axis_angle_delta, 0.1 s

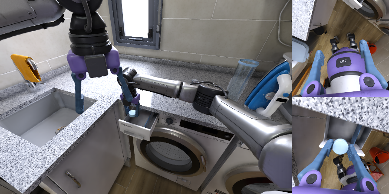R 584 -150 880, 4 -5 -100, -71 -71 0, 39. L 375 -33 1138, 0 0 -100, 0 -100 0, 100. Camera 121 -34 1320, 75 -31 -58, -38 -92 0

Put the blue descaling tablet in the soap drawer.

right position: 0.0 0.0 -4.5; rotation: 0.53 -0.84 0.11 0.4; gripper: 2.9
left position: 0.0 0.0 0.0
